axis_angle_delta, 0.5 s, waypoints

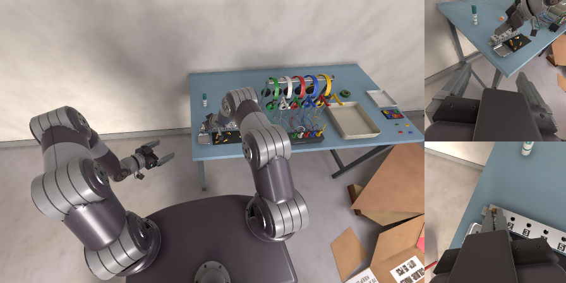R 623 -94 65, 56 26 -79, 44 -90 1, 8. L 444 138 148, 56 -69 -45, -79 -62 -3, 94. Camera 12 -11 842, 53 -10 -84, -18 -98 0

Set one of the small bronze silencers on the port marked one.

right position: 0.1 -0.2 -0.8; rotation: 0.07 0.43 -0.90 1.4; gripper: 0.5
left position: 0.0 0.0 0.0
